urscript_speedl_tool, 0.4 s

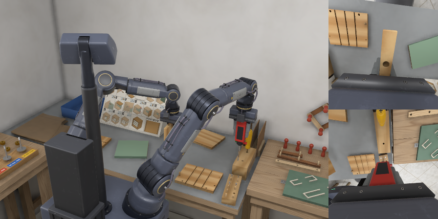R 339 762 1339, 0 100 1, 90 1 -44, 42. L 38 854 1491, 0 100 1, -90 0 43, 15. Base. Camera 1019, 0 43 90, 100 0 0

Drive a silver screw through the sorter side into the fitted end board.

speedl(in_tool([-0.154, -0.021, 0.080, -0.01, -0.01, -0.03]), a=5) # right
rq_move(181) # right
speedl(in_tool([0.136, -0.181, 0.023, 0.02, 0.01, 0.03]), a=5) # left
rq_move(255) # left
set_base([0.000, 0.000, 0.000])
